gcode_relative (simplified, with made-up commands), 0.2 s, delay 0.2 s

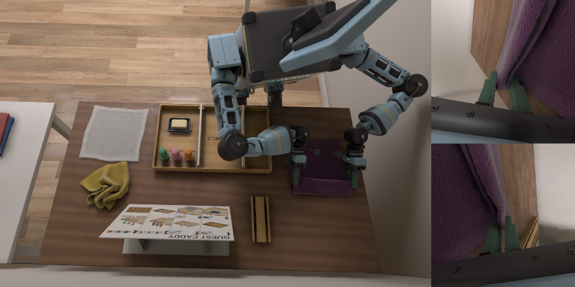R 529 -16 29, 84 -17 -51, 50 -9 86, 7. L 585 221 30, 85 -16 -50, -49 10 -87, 22. Base. Camera 764 -419 1157, -38 8 -92, 18 98 1

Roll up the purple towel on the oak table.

T1 G91 G1 X-0.6 Y-2.4 Z-0.2 A0.0 B0.0 C0.0 S4.2
T2 G91 G1 X1.7 Y7.1 Z0.0
